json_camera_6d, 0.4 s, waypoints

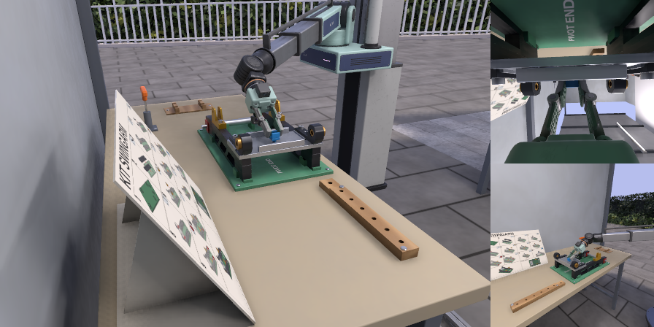R 73 -88 946, 28 80 -53, 95 -15 27, 21. Base. Camera 1237, -3 -90 -43
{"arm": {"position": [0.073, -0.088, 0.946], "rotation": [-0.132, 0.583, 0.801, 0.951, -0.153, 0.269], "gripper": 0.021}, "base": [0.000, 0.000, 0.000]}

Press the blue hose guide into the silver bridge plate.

{"arm": {"position": [0.073, -0.080, 0.950], "rotation": [-0.132, 0.583, 0.802, 0.951, -0.154, 0.269], "gripper": 0.000}, "base": [0.000, 0.000, 0.000]}
